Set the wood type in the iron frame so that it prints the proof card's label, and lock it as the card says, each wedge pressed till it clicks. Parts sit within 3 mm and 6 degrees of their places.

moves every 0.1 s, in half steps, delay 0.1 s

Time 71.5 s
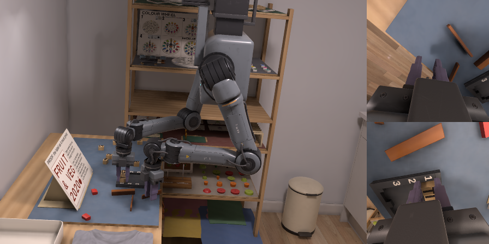C519 R448717663500600500400500497027e519656715 L482708615500600500440500580026e572652599

hold
R500502500
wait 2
R500500500500500500510
R500500500500500500506
hold
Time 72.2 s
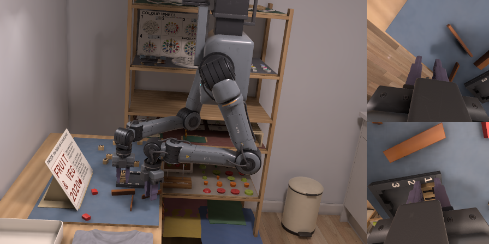C519 R448718663500600500400500497027e519656716 L482708615500600500440500580026e572652599

hold
hold
hold
hold
hold
hold
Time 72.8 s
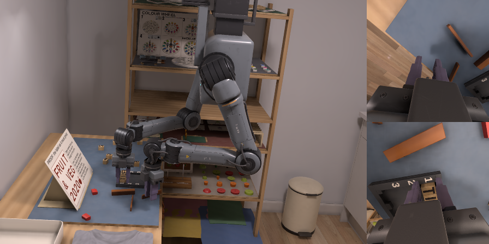C519 R448718663500600500400500497033e519656716 L482708615500600500440500580026e572652599

hold
R500486500
R501474502500502500500 L501500502
R500470509500508500500 L500498511
R497474523500516500509 L499496527
R492474545500530500500 L499496555
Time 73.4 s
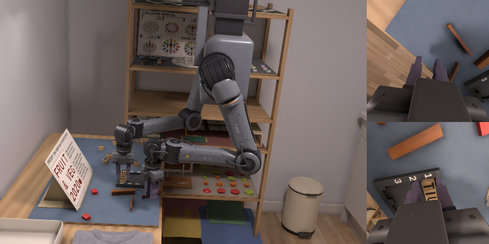C519 R448713664500600500400500499033e520656715 L483708616500600500440500580026e572652598

R489474569500546500500 L499502581
R488480591500564500500 L499508595
R485486608502574499500 L501512594
R485494617502578499500 L500512572
R484498615500580500500 L499512547
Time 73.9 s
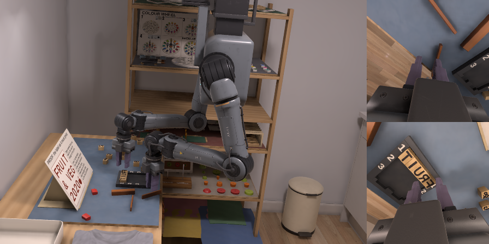C519 R446708681500600500409500540033e527658719 L482709634500600500440500580026e560655590

R486500614500580500500 L501508522
R485500612502580499500
R485500612502578499500 L498500501500500500500
R483500613501576502500
R486500601501568502500
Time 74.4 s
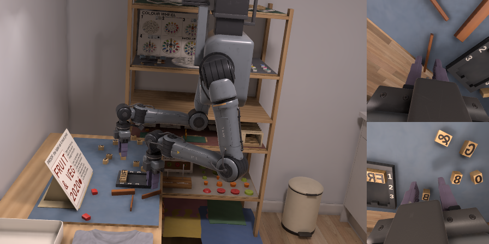C519 R441707716501600500470501595042e530659726 L482711643500600500439500580026e556656590

R489500582502558499500
R491500557502540499500
R494500536500524500500
R498502516500512500500
hold
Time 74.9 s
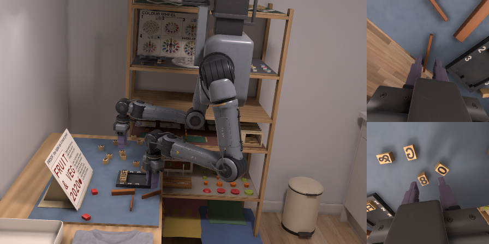C519 R438707736500600499517501599042e528659729 L482711643500600500440500580026e556656590

hold
L503518501
L508536503
L507542501
L502540499
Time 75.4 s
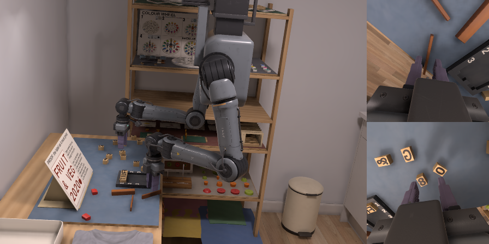C519 R438707737500600500519500598042e528659730 L483714643500600500440500580026e556656590

L498530501
L498514501
L500504500
hold
hold
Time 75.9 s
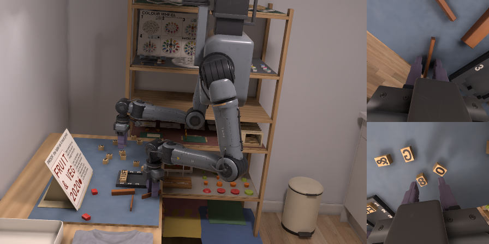C519 R438707737500600500519500598042e528659730 L483721643500600500440500580026e556656591

L500500500500500500474
hold
hold
hold
hold
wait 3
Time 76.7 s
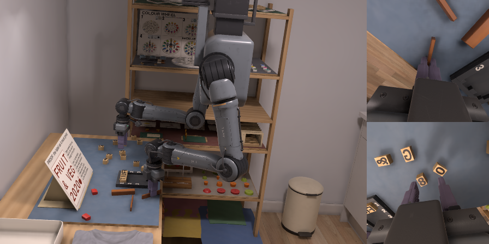C519 R438707737500600500519500598042e528659730 L483721643500600500440500580005e556656591

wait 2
L500484500
L499470503
L494468507499496498500
L487470515500490500500
L475472531500480500500
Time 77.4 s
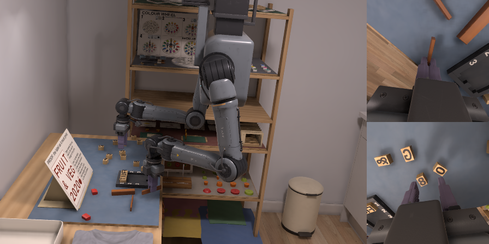C519 R438707737500600500519500598042e528659730 L482716644500600500438500578005e555656590

L465476544500472500500
L450480560500462500500
L442486570500456500500
L438494576502454499500
L440500575502454499500
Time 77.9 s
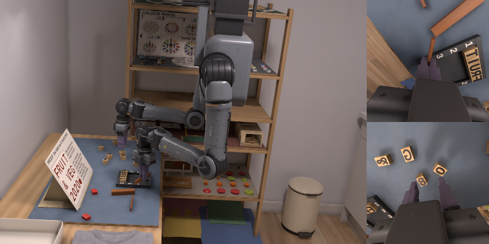C519 R438707737500600500519500598042e528659730 L470710659500600499415500553005e539660599

L447504568500458500500
L455506556501466502500
L469506538501476502500
L482506523501484502500
L492506510
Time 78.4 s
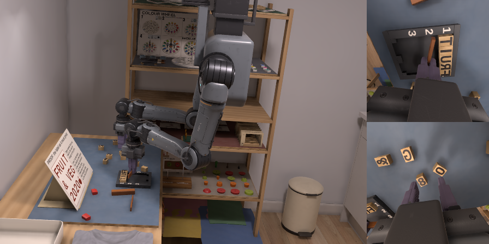C519 R438707737500600500519500598042e528659730 L457712675500600500403500523005e524659614

hold
L499500498500500500500
hold
hold
hold
L503514501
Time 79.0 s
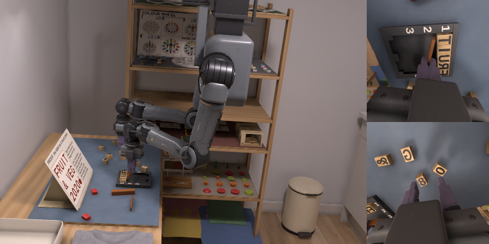C519 R438707737500600500519500598042e528659730 L457712675500600500402500521005e523658615

L503528501500502500500
L502530499
L500526500500498500500
L500518500500488500500
L498508501500480500500
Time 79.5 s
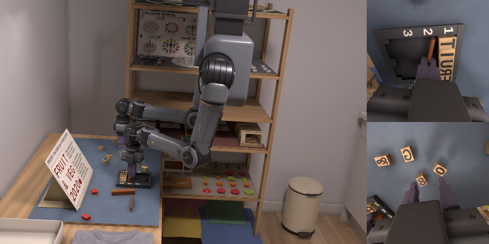C519 R438707737500600500519500598042e528659730 L457717675500600500402500522005e524658616

L496504500500476500500
L493504499500474500500
L493502499500478500500
L497502499500486500510
L499502498500494500508
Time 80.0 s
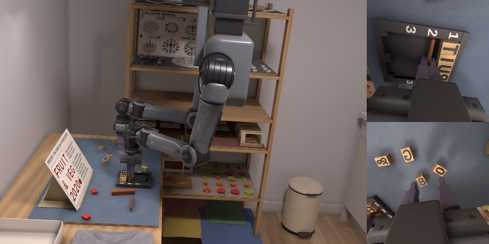C519 R438707737500600500519500598042e528659730 L456720675500600500400500502005e523658618

hold
hold
hold
hold
hold
hold
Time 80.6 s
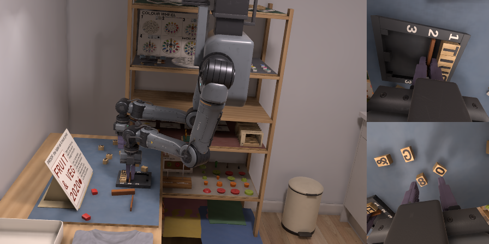C519 R438707737500600500519500598042e528659730 L456720675500600500400500498010e523658618

hold
hold
L500484500
L501470497
L505474496
L511486500
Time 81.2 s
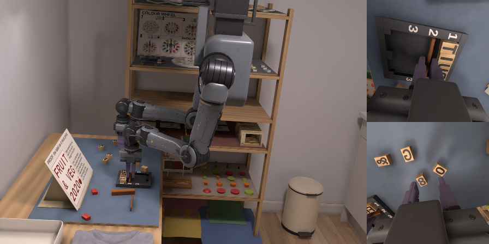C519 R438707737500600500519500598042e528659730 L456716675500600500400500498013e523658617

L518494501
L520500500
L513502501
hold
hold
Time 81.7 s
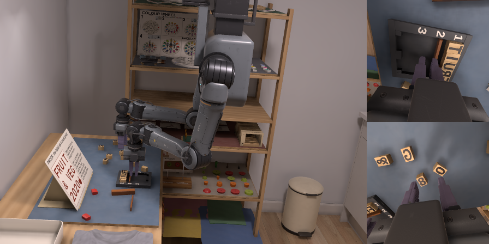C519 R438707737500600500519500598042e528659730 L460715675500600500400500498013e524659614

L500500500500498500487
hold
hold
hold
hold
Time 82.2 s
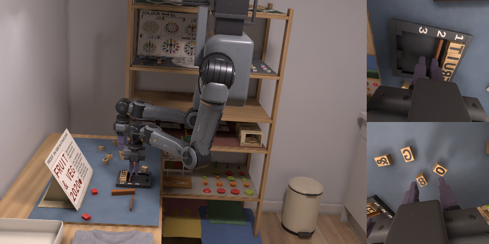C519 R438707737500600500519500598042e528659730 L460715675500600500400500497013e524659614

hold
L500502500
L500514500
L500524500
L500524500
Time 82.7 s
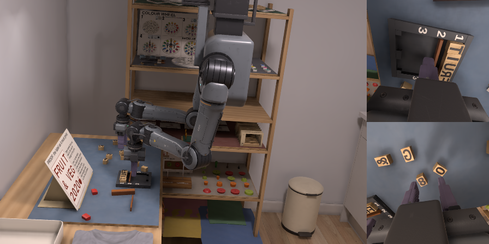C519 R438707737500600500519500598042e528659730 L460715675500600500400500497000e525659615

L497518499
L493510499
L487504499
L482500499
L482498499
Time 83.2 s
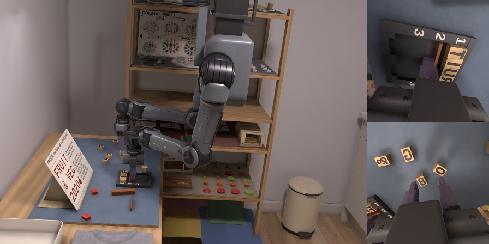C519 R438707737500600500519500598042e528659730 L458720675500600500400500497000e525658617

L485500500
L491500500
L496500500
hold
hold
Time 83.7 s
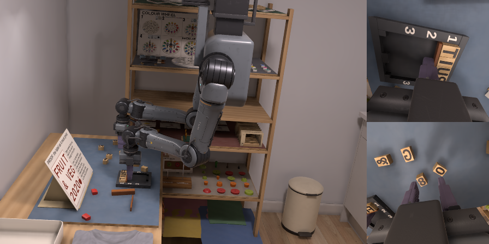C519 R438707737500600500519500598042e528659730 L455720675500600500400500497000e523658619

hold
R493496490 L504476500
R484496479 L506454499
R468500458 L504454489
R453506440 L503464477500500500526
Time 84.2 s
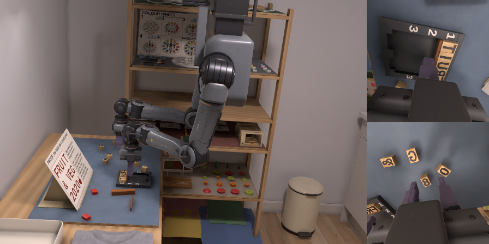C519 R436707735500600500519500598042e526659730 L455715675500600500400500497000e522658616

R447512432 L505468452
R448514434501500502500 L508470431
R461514447 L513476407499500498500e540506442
R476514467 L515484392
R491508484 L516492385
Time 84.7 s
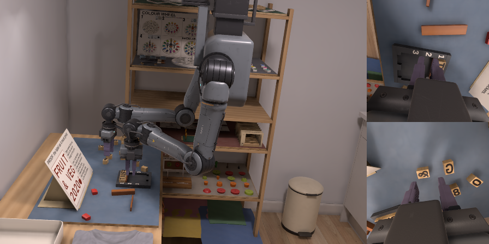C519 R423710717500600500519500598042e514656727 L458706656500600500400500497024e527659604

R498502496 L515498383
L515502383
L515504388
L514506399
L512506415
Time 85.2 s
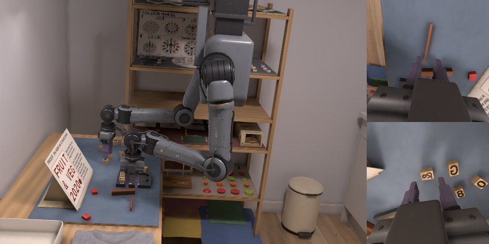C519 R422711716500600500519500598042e513655726 L462705624500600500400500497026e544659594

L509508441
L504508465
L502504484
hold
hold
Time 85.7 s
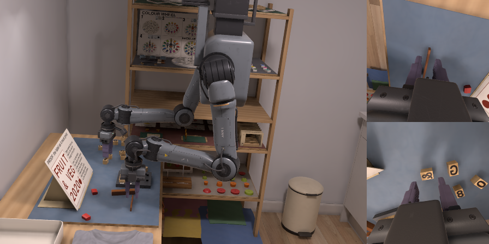C519 R422711716499600500519500598042e513655726 L464707612500600500400500497026e551658595

hold
R497516499
R496530500
R497534499499500498500
R500532500
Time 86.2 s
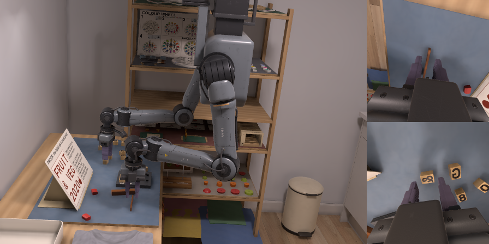C519 R422715716500600500519500598042e512655726 L464707612500600500400500497026e551658595

R500522500
R500512500
R500506500
hold
hold
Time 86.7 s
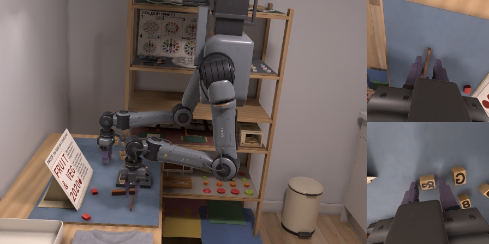C519 R422720716500600500519500598042e511655725 L464707612500600500400500497026e551658595

R500500500500500500477
hold
hold
hold
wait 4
R500484500
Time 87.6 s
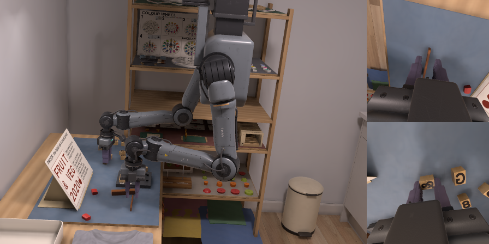C519 R422720716500600500519500598027e511655725 L464707612500600500400500497026e551658595

R502470499
R506466495500506500500
R515470489500514500500
R528472474500528500500
R542474461502544499500
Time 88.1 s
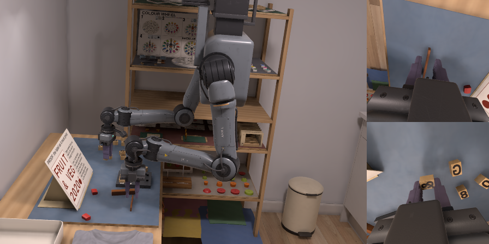C519 R423713715500600500524500597027e513656726 L464707612500600500400500497026e551658595

R557478450502558499500
R566484442500568500500
R569494438500570500500
R568500436499572498500
R569502438499572498500
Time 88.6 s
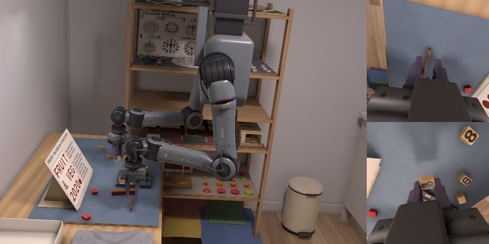C519 R439708701500600501572500570027e524658729 L464707612500600500400500497026e551658595

R569502438500570500500
R561504446500564500500
R550506455500552500500
R534508467500538500500
R522508481500524500500
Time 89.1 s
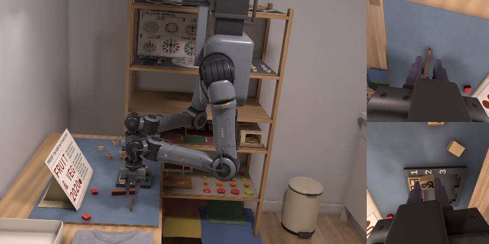C519 R456709685500600501599500514027e528659733 L464707612500600500400500497026e551658595

R509504491
hold
hold
hold
R500514500
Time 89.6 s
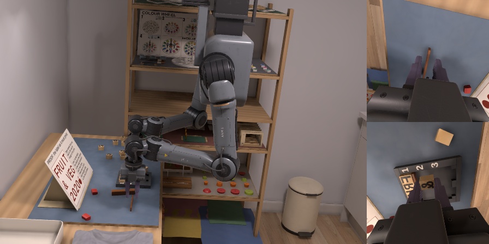C519 R459710683500600501600500504027e528659733 L464707612500600500400500497026e551658595

R500528500497502499500
R502532499
R500528500
R498520501
R499512503
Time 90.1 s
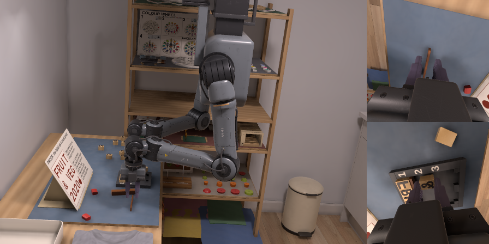C519 R459715683501600499600499503027e532660728 L464707612500600500400500497026e551658595

R500506504
R500502504501500502510
R499500503501500502506
hold
hold
